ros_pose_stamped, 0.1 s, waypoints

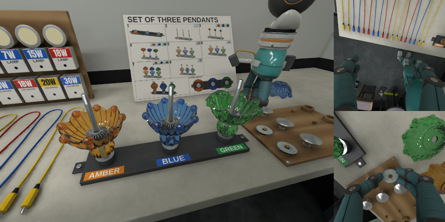R 432 -343 51, 0 0 -100, 83 -56 0, 26, tips 0 -21 145, 12 21 146, -12 22 146. L 335 372 292, 0 0 -100, 7 -100 0, 126, tips 0 75 145, 12 -74 147, -12 -74 147. Base. Head -18 32. Camera 193 -27 242, 80 -26 -53, -31 -95 0
right_pose: {position: {x: 0.4321, y: -0.3428, z: 0.0506}, orientation: {x: -0.884, y: -0.468, z: 0.001, w: 0.000}}
right_gripper: {position: 0.0256}
right_thumb: {thumb_x: 0.0000, thumb_y: -0.0210, thumb_z: 0.1448}
right_index: {index_x: 0.0115, index_y: 0.0212, index_z: 0.1461}
right_middle: {middle_x: -0.0115, middle_y: 0.0222, middle_z: 0.1463}
left_pose: {position: {x: 0.3354, y: 0.3717, z: 0.2923}, orientation: {x: 0.999, y: 0.035, z: -0.001, w: 0.000}}
left_gripper: {position: 0.1261}
left_thumb: {thumb_x: 0.0000, thumb_y: 0.0751, thumb_z: 0.1454}
left_index: {index_x: 0.0115, index_y: -0.0741, index_z: 0.1465}
left_middle: {middle_x: -0.0115, middle_y: -0.0741, middle_z: 0.1465}
base: {forward: 0.0000, left: 0.0000, turn_left: 0.000}
head: {pan: -0.312, tilt: 0.563}

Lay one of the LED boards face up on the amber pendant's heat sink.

right_pose: {position: {x: 0.4310, y: -0.3252, z: 0.1273}, orientation: {x: -0.883, y: -0.470, z: 0.003, w: 0.001}}
right_gripper: {position: 0.0109}
right_thumb: {thumb_x: 0.0000, thumb_y: -0.0133, thumb_z: 0.1423}
right_index: {index_x: 0.0115, index_y: 0.0161, index_z: 0.1446}
right_middle: {middle_x: -0.0115, middle_y: 0.0160, middle_z: 0.1444}
left_pose: {position: {x: 0.3349, y: 0.3717, z: 0.2924}, orientation: {x: 0.999, y: 0.032, z: 0.002, w: 0.001}}
base: {forward: 0.0000, left: 0.0004, turn_left: 0.000}
head: {pan: -0.306, tilt: 0.559}
